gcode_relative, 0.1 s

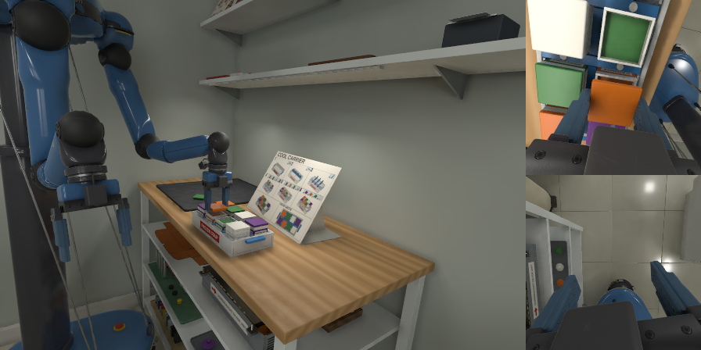R 309 -488 965, 20 -24 -95, -76 -65 0, 94. L 500 -22 903, 0 0 -100, -86 -51 0, 57. Base. Camera 563 -1026 1232, 9 97 -20, 99 -8 6

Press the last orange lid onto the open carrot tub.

T2 G91 G1 X-0.5 Y0.1 Z-5.6 A0.0 B0.0 C0.0 S47.4
